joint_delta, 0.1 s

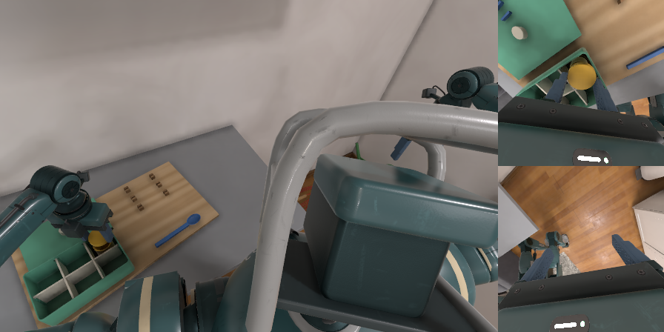R joints 13 120 0 104 122 -95 12, 330 -453 276, 0 0 -100, 0 -100 0, 110. L joints 104 89 -99 122 93 -94 17, 334 391 107, -1 -1 -100, -27 -96 1, 49. Torso joints 255. Base. Camera -34 143 725, 64 -22 -74, -24 -97 9

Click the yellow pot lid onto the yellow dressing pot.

R501500500500500500500500 L495512497502494503489490 B500500500
